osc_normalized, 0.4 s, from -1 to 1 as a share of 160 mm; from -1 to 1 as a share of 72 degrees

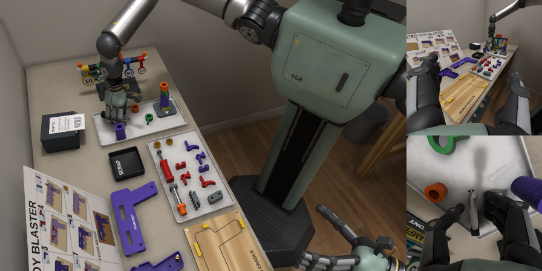R 376 -575 23, 0 1 -100, 89 46 0, 36, tips 0 -28 145, 23 27 146, 0 26 146, -23 27 146. L 464 192 243, 13 -99 -7, -99 -13 -10, 126, tips 0 76 145, 23 -74 147, 0 -74 147, -23 -74 147. Base. Camera 873 137 893, -55 -36 -75, -62 78 7

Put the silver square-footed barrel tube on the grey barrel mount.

[-0.002, 0.004, -0.019, 0.000, 0.000, 0.003, 0.78, 0.000, 0.030, -0.001, 0.000, -0.033, 0.000, 0.000, -0.033, 0.000, 0.000, -0.029, 0.000, -0.002, 0.002, 0.000, 0.000, 0.000, 0.000, -1.00, 0.000, 0.000, 0.000, 0.000, 0.000, 0.000, 0.000, 0.000, 0.000, 0.000, 0.000, 0.000, 0.000, 0.000, 0.000]
